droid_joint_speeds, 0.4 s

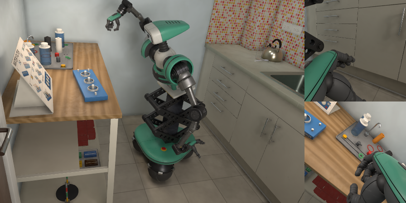R joints 48 116 21 116 -62 87 -148, 415 -309 1082, 0 0 -100, 100 0 0, 8, tips 17 30 106, 18 63 107, 6 44 74, -10 40 66, -22 39 60. L joints -2 41 -48 65 67 -94 -121, -112 351 381, -77 32 -55, 60 63 -48, 96, tips 15 12 123, 21 -106 124, 4 -106 125, -13 -107 122, -28 -104 102. Torso joints 79. Base. Camera 956 1510 1532, -41 -78 -47, -91 40 12

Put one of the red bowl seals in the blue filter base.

[0.02, -0.01, -0.01, 0.00, 0.00, 0.01, 0.00, 0.91, 0.000, 0.000, 0.000, 0.000, 0.000, 0.000, 0.000, 0.000, 0.000, 0.000, 0.000, 0.000, 0.000, 0.000, 0.000, -0.01, 0.01, 0.00, 0.01, 0.00, 0.00, 0.01, 0.00, 0.000, 0.000, 0.000, 0.000, 0.000, 0.000, 0.000, 0.000, 0.000, 0.000, 0.000, 0.000, 0.000, 0.000, 0.000, 0.000, 0.111, 0.076, -0.076]
